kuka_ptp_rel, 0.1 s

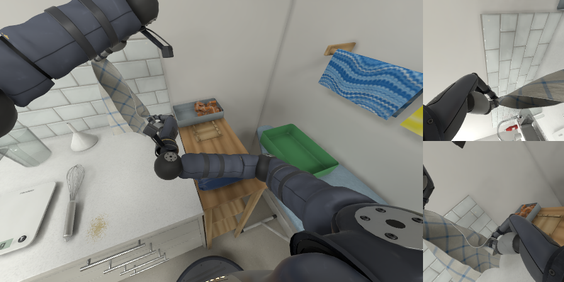R joints 51 15 -70 112 -31 -88 151, 594 25 1121, 82 55 -13, 57 -82 11, 0, tips 15 42 125, 16 53 126, 7 45 63, -10 43 56, -22 41 51. L joints 109 2 -83 60 35 -107 17, 670 110 1308, 11 81 -57, -99 8 -7, 0, tips 13 -41 125, 17 -50 125, 6 -45 63, -10 -43 56, -22 -42 51. Torso joints 729. Base. Head -20 46. Camera 126 -28 1442, 66 -24 -72, -34 -94 0

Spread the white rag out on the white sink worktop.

R: PTP_REL {A1 1.33, A2 1.46, A3 0.88, A4 1.78, A5 3.80, A6 0.52, A7 -2.91}
L: PTP_REL {A1 -0.17, A2 1.25, A3 0.96, A4 1.50, A5 0.29, A6 -0.25, A7 1.33}
